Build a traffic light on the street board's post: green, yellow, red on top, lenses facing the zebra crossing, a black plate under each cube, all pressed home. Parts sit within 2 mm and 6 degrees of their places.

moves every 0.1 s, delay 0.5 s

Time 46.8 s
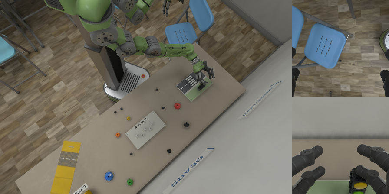C573 R610757361561534429425499434050t518467646i518533646m482531647r482467647e507698386 L553737498533594494422523442126t518574647i518426647m482426647r482574647e481710454

R497505499
R497503499
R498496498
R498488498
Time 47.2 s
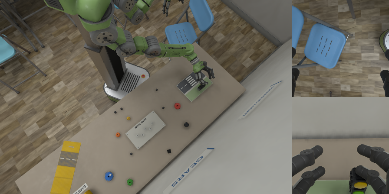C573 R610758361562534429425500434050t518467646i518533646m482532647r482467647e507698386 L552737498533594494422523442126t518574647i518426647m482426647r482574647e481710454

R496481499
R491478500
R485479500
R481481500
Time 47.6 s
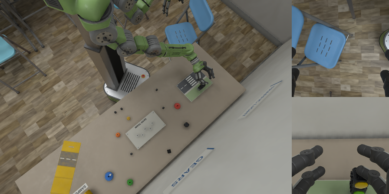C573 R610758361562534429425500434050t518467646i518533646m482533646r482467647e508698386 L552737498533594494422523442126t518574647i518426647m482426647r482574647e481710454

R481485501
R485489501
R491495501
hold
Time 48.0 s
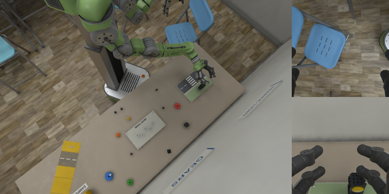C573 R609752361562535429425500434050t518467646i518533646m482533647r482467647e502700384 L552737498533594494422523442126t518574647i518426647m482426647r482574647e481710454

R499499500
hold
R498499498
R496500494
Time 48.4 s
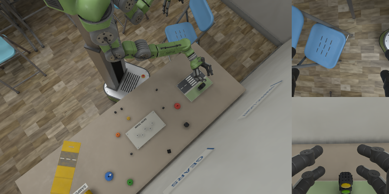C573 R602745362562535429425500434050t518467646i518533646m482533647r482467647e492702382 L552737498533594494422523442126t518574647i518426647m482426647r482574647e481710454

R494502487501500501500
R490505476
R485509465502499502500
R482511458503499502500
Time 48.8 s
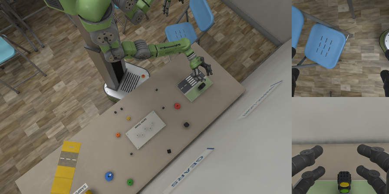C573 R601745362562534429424500434050t518467646i518533646m482533647r482467647e492702382 L552737498533594494422523442126t518574647i518426647m482426647r482574647e481710454

R480512454503499502500
R480513453503499502500
R480514453503499503500
R481514453503499503500
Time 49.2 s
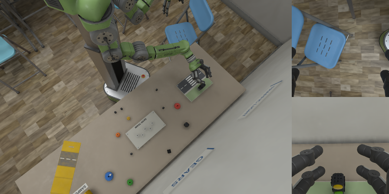C573 R599746356561536429424500434050t518467646i518533646m482533647r482467647e489704380 L552737498533594494422523442126t518574647i518426647m482426647r482574647e481710454

R481514454503499503500
R480515454503500503500
R480515454502500502500
R481515453502499502500
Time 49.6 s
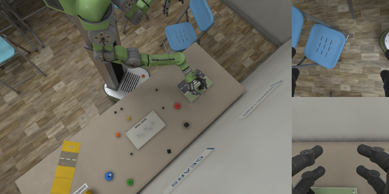C573 R591752337561541433426500433050t518467646i518533646m482533647r482467647e478707372 L552737498533594494422523442126t518574647i518426647m482426647r482574647e481710454

R481515455503499503500
R482514458503499503500
R484513463502499502500
R489509473501500501500
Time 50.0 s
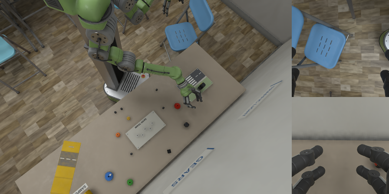C573 R583758316560548436427500432050t518467646i518533646m482533647r482467647e472708367 L552737498533594494422523442126t518574647i518426647m482426647r482574647e481710454

R492506485501500501500
R495503494
hold
R499499500
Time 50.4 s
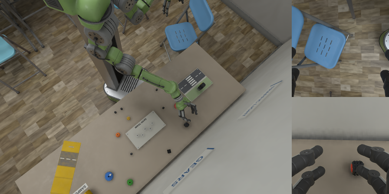C573 R575765297559553439428500431050t518467646i518533646m482533647r482467647e471707362 L552737498533594494422523442126t518574647i518426647m482426647r482574647e481710454

hold
hold
hold
R503506497500501500500
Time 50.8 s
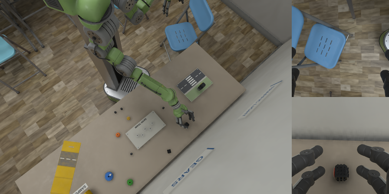C573 R572769289559554440428500430050t518467646i518533646m482533647r482467647e472706359 L552737498533594494422523442126t518574647i518426647m482426647r482574647e481710454

R507513493
R506518494500501500500
R503520496
R500518499
R499513500
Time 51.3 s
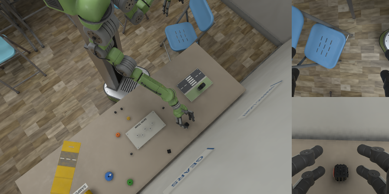C573 R572769288558554440428500431050t518467646i518533646m482533647r482467647e472706359 L552737498533594494422523442126t518574647i518426647m482426647r482574647e481710454

R498507501
R499502501
hold
hold
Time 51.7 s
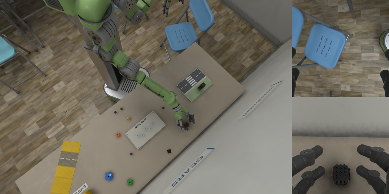C573 R575776286557555439427500432050t518467646i518533646m482533647r482467647e477709357 L552737498533594494422523442126t518574647i518426647m482426647r482574647e481710454

Rm500491500r500508500
Rm500487500r500513500
Rm500480495r500520495
R499499500m500480494r500520494
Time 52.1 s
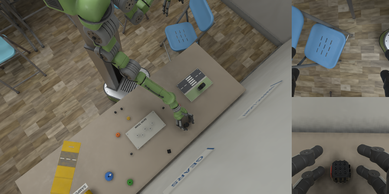C573 R575780286557555439427500432050t518467646i518533646m482533647r482467647e478710356 L552737498533594494422523442126t518574647i518426647m482426647r482574647e481710454

Rm500481493r500519493
Rm500481493r500519493
hold
hold
hold
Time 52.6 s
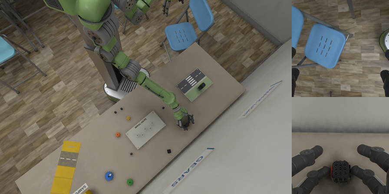C573 R575780286557555439427500432050t518467646i518533646m482524647r482475647e478710356 L552737498533594494422523442126t518574647i518426647m482426647r482574647e481710454

R499494500
R498488499500501500500
R494480496500504500500
R489473491500508500500
R481472484500512500500
R473476477500515500500
R468485472500516500500
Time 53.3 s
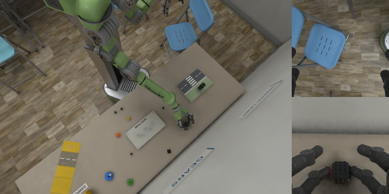C573 R575778286557554439427500432050t518467646i518533646m482521646r482478646e478710356 L552737498533594494422523442126t518574647i518426647m482426647r482574647e481710454

R466494470500516500500
R465502469499517500500
R466506470499517500500
R470508474500515500500
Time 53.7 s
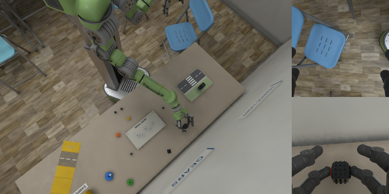C573 R568768280549555432418500442050t518467646i518533646m482521646r482478646e475707358 L552737498533594494422523442126t518574647i518426647m482426647r482574647e481710454

R474509479500513501500
R482507485499509501500
R489504491499505500500
R494502497500503500500
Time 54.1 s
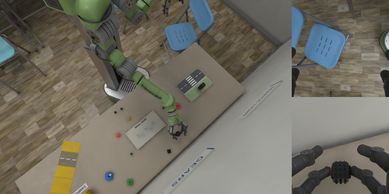C573 R555766269533555423408501461050t518467646i518533646m482521646r482478646e473707356 L552737498533594494422523442126t518574647i518426647m482426647r482574647e481710454

hold
hold
R499499500
hold
